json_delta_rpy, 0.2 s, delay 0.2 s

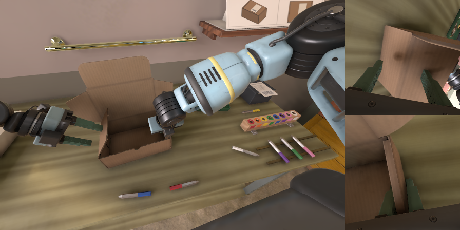R 535 -82 22, 41 1 -91, 4 -100 1, 16. L 524 156 94, 1 -71 -71, 2 -71 71, 71. Base. Head -17 46. Camera 225 -24 430, 67 -20 -72, -29 -96 0

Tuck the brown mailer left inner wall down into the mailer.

{"right": {"grip": 0.15}, "left": {"position": {"x": -0.7, "y": -10.7, "z": -3.0}, "rotation": {"roll": 6.9, "pitch": 0.0, "yaw": -0.4}, "grip": 0.58}}
